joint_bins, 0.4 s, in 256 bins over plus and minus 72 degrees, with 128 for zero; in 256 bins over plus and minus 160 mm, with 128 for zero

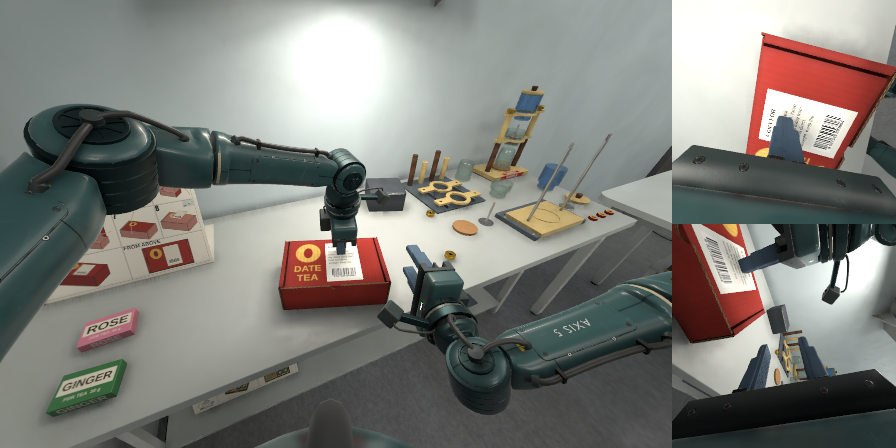R joints 83 47 -121 142 -22 -94 18, 439 -150 140, 99 7 -14, 14 1 99, 40. L joints 105 2 -116 71 105 -69 -22, 536 -21 87, 15 0 -99, -99 -6 -15, 0. Torso joints 290. Base. Camera 116 -1 472, 80 -1 -60, -2 -100 0

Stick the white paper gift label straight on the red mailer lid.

128 128 128 128 128 128 128 94 130 129 129 130 129 127 129 0 128 128 128 128
